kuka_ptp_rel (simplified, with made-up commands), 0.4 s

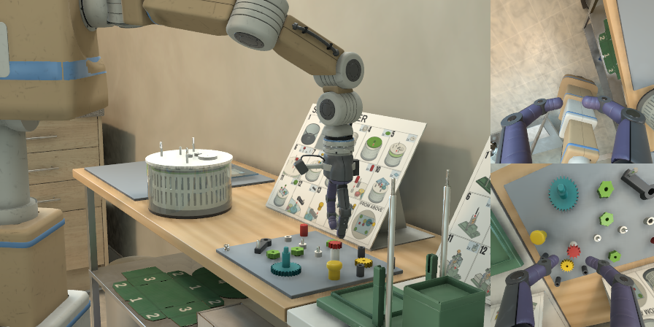R joints 99 117 -128 74 -59 4 32, 19 -693 89, 0 0 -100, 95 30 0, 42, tips 0 -29 146, 0 29 147. L joints 106 5 -121 61 -72 28 -105, 481 176 251, -2 1 -100, 32 -95 -2, 26, tips 0 22 130, 0 -21 130. Torso joints 636. Base. Camera -1343 -745 500, 96 17 -21, 17 -99 -1

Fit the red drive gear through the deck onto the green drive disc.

R: PTP_REL {A1 5.80, A2 -2.01, A3 -10.59, A4 -3.36, A5 5.33, A6 1.04, A7 0.51}
R: GRIP(41.8)
L: GRIP(27.0)
